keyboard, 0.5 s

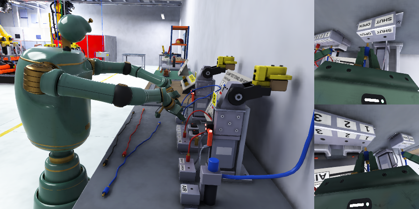R 153 399 1166, 60 70 38, -52 -1 85, 15. L 163 398 1360, 55 71 -43, 63 -1 78, 14. Base. Camera 494, 1 27 96, 100 -3 0

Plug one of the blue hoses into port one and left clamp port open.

R> d3 f8 s1 x15 L> d3 f7 s3 x14
